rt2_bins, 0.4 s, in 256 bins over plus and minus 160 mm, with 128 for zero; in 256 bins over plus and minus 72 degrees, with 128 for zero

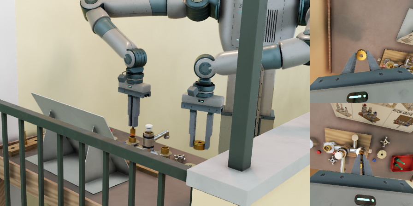R 298 -443 136, 0 0 -100, -48 -88 0, 8. L 551 -157 173, 0 0 -100, -18 -98 0, 39. Base. Camera 1998 -38 701, -95 -18 -26, -20 98 4

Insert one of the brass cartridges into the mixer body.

0 128 128 116 128 128 128 255 128 128 128 128 128 128 203 128 128 128
